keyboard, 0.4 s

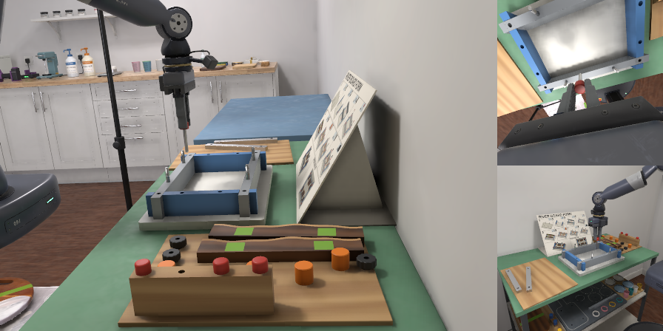R -166 195 1055, 0 100 -1, -10 -1 -99, 20. Base. Camera 379, -2 28 96, 100 7 0

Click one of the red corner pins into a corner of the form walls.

> a9 f6 w89 x20
